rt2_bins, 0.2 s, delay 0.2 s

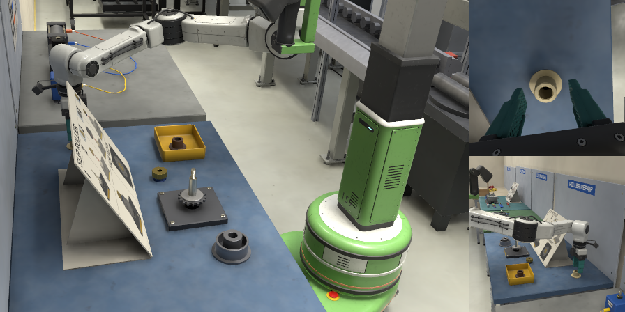R 936 -131 51, 0 0 -100, -11 -99 0, 60. Base. Camera 1044 1353 816, -34 -80 -49, -93 35 8

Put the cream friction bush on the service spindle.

0 124 130 123 128 128 128 93 128 128 128
